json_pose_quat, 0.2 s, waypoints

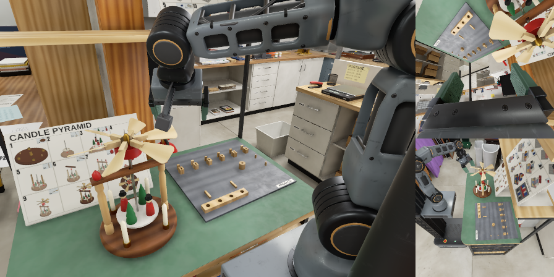R 373 203 423, 46 -23 -86, 44 90 0, 94. Base. Camera -103 389 622, 78 -42 -47, -47 -88 2
{"arm": {"position": [0.373, 0.203, 0.423], "rotation": [0.261, 0.219, 0.938, -0.062], "gripper": 0.094}, "base": [0.000, 0.000, 0.000]}

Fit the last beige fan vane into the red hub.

{"done": true}
